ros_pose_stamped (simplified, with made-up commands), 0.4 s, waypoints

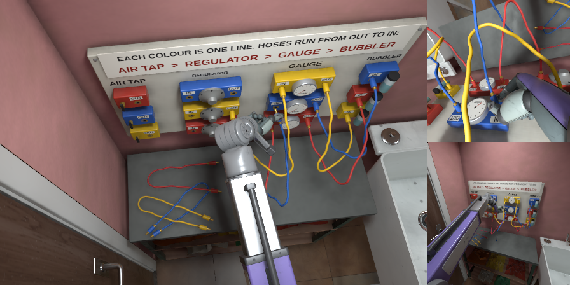R 761 -157 339, 52 -85 -14, 2 17 -99, 0, tips 28 42 120, 16 61 122, 7 33 70, -8 29 64, -17 31 56. Base. Camera 327 128 1277, 38 -9 -92, -24 -97 0
pose: {position: {x: 0.7607, y: -0.1575, z: 0.3395}, orientation: {x: -0.166, y: 0.735, z: -0.622, w: 0.210}}
gripper: {position: 0.0000}
thumb: {thumb_x: 0.0278, thumb_y: 0.0417, thumb_z: 0.1198}
index: {index_x: 0.0159, index_y: 0.0605, index_z: 0.1219}
middle: {middle_x: 0.0068, middle_y: 0.0327, middle_z: 0.0699}
ring: {ring_x: -0.0075, ring_y: 0.0289, ring_z: 0.0640}
little: {little_x: -0.0167, little_y: 0.0312, little_z: 0.0561}
base: {forward: 0.0000, left: 0.0000, turn_left: 0.000}

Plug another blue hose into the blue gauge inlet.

pose: {position: {x: 0.7485, y: -0.1561, z: 0.3388}, orientation: {x: -0.151, y: 0.739, z: -0.627, w: 0.196}}
thumb: {thumb_x: 0.0165, thumb_y: 0.0715, thumb_z: 0.1020}
index: {index_x: 0.0234, index_y: 0.0242, index_z: 0.1040}
middle: {middle_x: 0.0067, middle_y: 0.0323, middle_z: 0.0700}
ring: {ring_x: -0.0077, ring_y: 0.0291, ring_z: 0.0628}
little: {little_x: -0.0161, little_y: 0.0309, little_z: 0.0576}
base: {forward: -0.0006, left: 0.0004, turn_left: 0.000}
